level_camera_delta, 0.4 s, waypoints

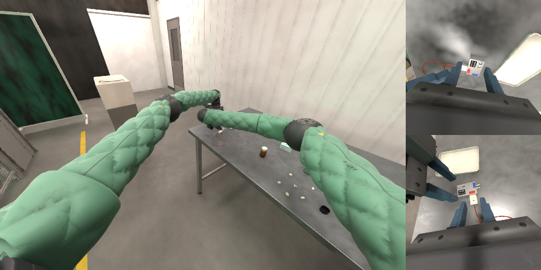R 112 501 852, 50 70 51, 71 1 -70, 31. L 120 505 928, 17 97 -17, 71 0 71, 51. Camera 570, 0 55 83, 100 0 0

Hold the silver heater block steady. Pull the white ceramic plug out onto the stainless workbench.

R517548520501502499500 L507547505504501505500
